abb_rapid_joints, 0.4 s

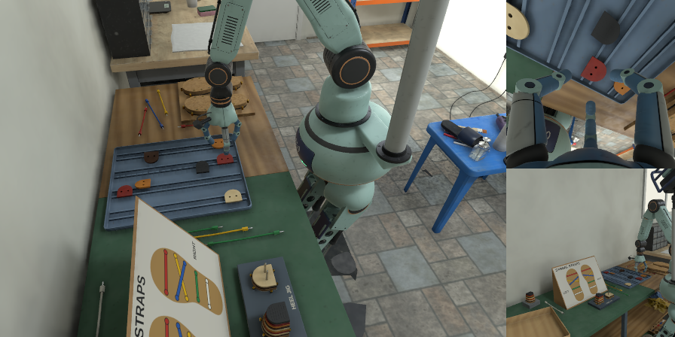R joints 9 25 134 5 16 77, 339 -57 94, 0 1 -100, -1 -100 -1, 65, tips 0 -41 147, 35 21 147, -35 20 146. Torso joints 311. Base. Camera 460 800 797, -18 -70 -69, -97 24 0
MoveAbsJ [9.4,24.8,133.6,4.6,16.5,76.7], vmax, fine, tool0;
g_MoveTo 64.9;
Set_thumb [0.0,-40.7,147.0];
Set_index [35.2,20.6,147.0];
Set_middle [-34.6,20.0,146.1];
Set_torso [311.1];
Set_base [0.0,0.0,0.0];

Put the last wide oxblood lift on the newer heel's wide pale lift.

MoveAbsJ [11.9,30.2,132.3,5.5,12.5,76.2], vmax, fine, tool0;
Set_index [35.1,20.6,147.1];
Set_middle [-34.8,20.2,146.1];
Set_base [-0.1,0.0,0.0];
